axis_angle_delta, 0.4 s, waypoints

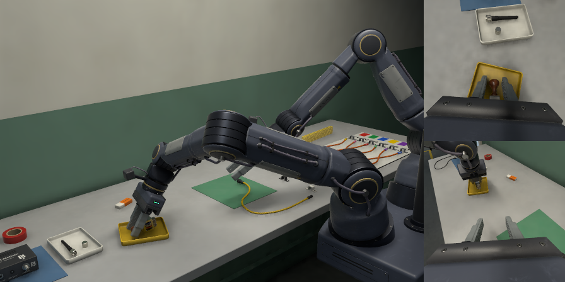R 442 240 924, 38 69 -61, 88 -47 1, 50. L 506 556 822, 12 49 -87, 97 -25 0, 33. Camera -480 1081 1428, 73 -61 -31, -64 -77 -2

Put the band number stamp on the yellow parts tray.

right position: 0.0 0.0 0.0
left position: -0.5 -1.9 5.3; rotation: -0.71 0.70 -0.03 0.1; gripper: 5.5
